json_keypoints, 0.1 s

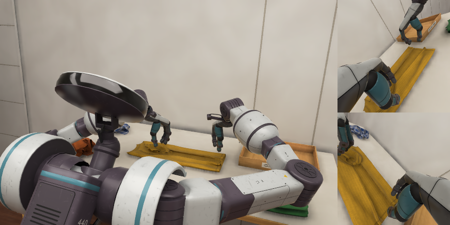R 882 -158 898, 0 -1 -100, 89 46 0, 34, tips 22 30 153, 30 85 154, 6 85 154. L 775 103 907, 1 0 -100, -93 37 -1, 34, tips 21 -31 153, 30 -85 155, 6 -85 154. Base. Camera -482 -473 1487, 88 37 -30, 40 -92 3
{"right": {"points": [881.6, -157.4, 1017.9, 857.9, -170.6, 897.9, 906.0, -145.6, 897.8], "thumb": [21.6, 30.3, 152.9], "index": [29.8, 85.0, 154.4], "middle": [6.0, 84.9, 154.3]}, "left": {"points": [773.8, 103.0, 1027.4, 749.5, 113.2, 907.2, 800.0, 93.2, 907.6], "thumb": [21.4, -30.6, 152.9], "index": [29.7, -85.5, 154.6], "middle": [6.2, -85.1, 154.3]}, "base": [0.0, 0.0, 0.000]}

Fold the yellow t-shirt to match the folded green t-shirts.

{"right": {"points": [887.8, -158.6, 1017.8, 864.4, -173.7, 898.0, 910.0, -144.4, 897.7], "thumb": [21.5, 30.4, 152.9], "index": [29.8, 85.8, 154.4], "middle": [6.0, 85.4, 154.2]}, "left": {"points": [778.6, 77.4, 1027.4, 754.9, 90.0, 907.4, 803.3, 65.0, 907.5], "thumb": [21.4, -30.2, 153.3], "middle": [6.1, -85.6, 154.0]}}
